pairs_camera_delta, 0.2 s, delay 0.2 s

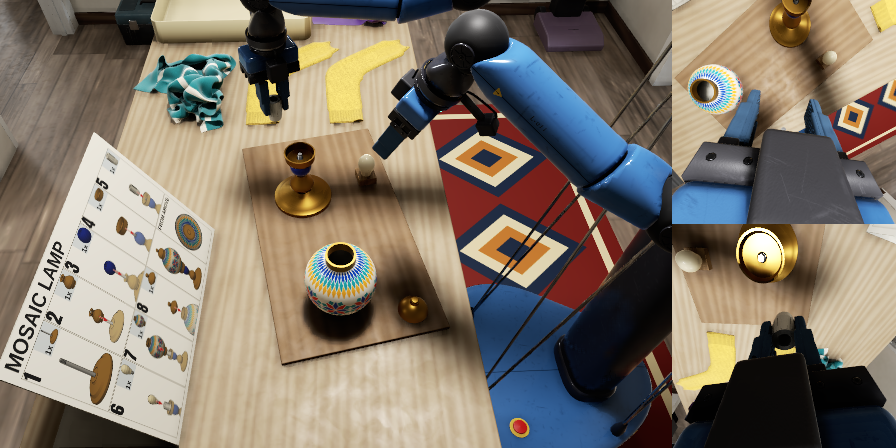R -117 -227 1006, 0 63 78, -89 35 -29, 26. L 92 -136 835, -35 37 86, 59 -62 51, 56. Base. Camera 848, 0 -63 -78

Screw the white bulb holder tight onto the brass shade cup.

R: position x=+26 y=+32 z=-9 rotation rx=-0.1 ry=-18.7 rz=-23.7 grip=-26 | L: position x=+0 y=+0 z=+0 | base forward=+0 left=+0 turn_left=+0.0
